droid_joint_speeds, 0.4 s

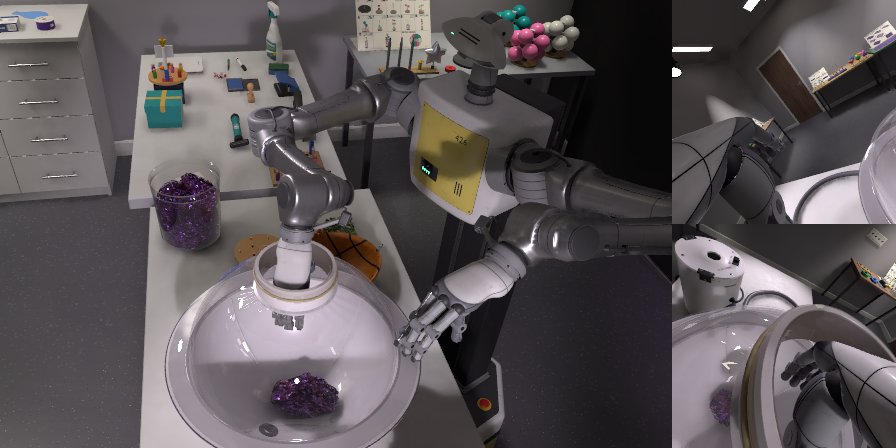R joints 87 21 -64 90 73 -81 41, 632 128 340, -19 -18 -97, 70 67 -26, 83, tips 11 1 134, 25 101 135, 7 101 135, -11 102 131. L joints 80 108 -66 109 -97 44 -147, 596 434 506, 38 0 -93, -93 0 -38, 104, tips 9 10 133, 25 -112 135, 6 -113 135, -11 -113 131. Torso joints 762. Base. Camera 1103 822 1204, -49 -62 -62, -81 59 5

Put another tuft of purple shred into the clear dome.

[0.21, 0.03, 0.12, -0.08, 0.20, -0.13, -0.04, 0.39, 0.003, 0.018, 0.000, 0.000, -0.022, 0.000, 0.000, -0.019, 0.000, 0.000, -0.023, 0.000, 0.00, 0.00, 0.00, 0.00, 0.00, 0.00, 0.00, 0.00, 0.000, 0.000, 0.000, 0.000, 0.000, 0.000, 0.000, 0.000, 0.000, 0.000, 0.000, 0.000, 0.001, 0.000, 0.000, 0.000]
